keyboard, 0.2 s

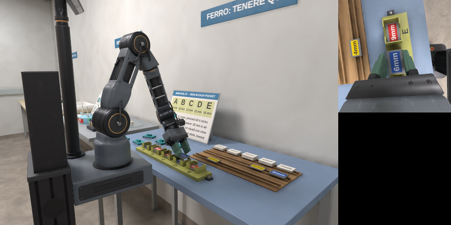R 54 329 913, 40 77 -50, -79 0 -62, 39. Base. Camera 395, 0 17 99, 100 2 0

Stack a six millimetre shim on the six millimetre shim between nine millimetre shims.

> a1 f4 w1 x11
